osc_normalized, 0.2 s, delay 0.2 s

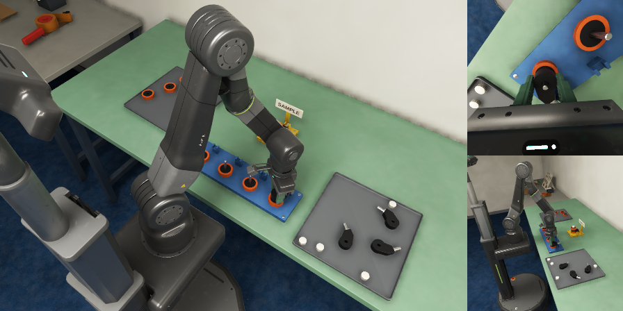R 340 -201 58, 1 0 -100, 65 76 0, 37. Base. Camera -233 -420 982, 52 35 -78, 57 -82 1

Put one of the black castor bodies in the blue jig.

[-0.005, -0.002, -0.005, 0.000, 0.000, 0.000, 0.57, 0.000, 0.000, 0.000]
